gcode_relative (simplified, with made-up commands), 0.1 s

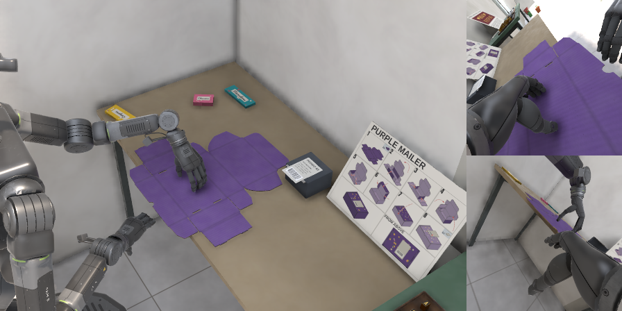R 322 -53 730, 35 24 -91, 74 52 42, 96, tips 15 -12 123, 21 106 124, 4 106 125, -13 107 122, -28 104 102. L 557 20 797, 1 -1 -100, -12 99 -1, 73, tips 15 -2 125, 21 -91 126, 4 -89 125, -12 -92 122, -28 -93 108. Base. Camera -50 -1238 2166, 40 63 -67, 84 -54 0

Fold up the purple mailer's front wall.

T2 G91 G1 X0.0 Y0.0 Z0.0 A0.0 B0.0 C0.0 S73.0
T2 M100 (thumb) -0.4 -1.3 -0.5
T2 M100 (index) -0.2 -0.2 -1.0
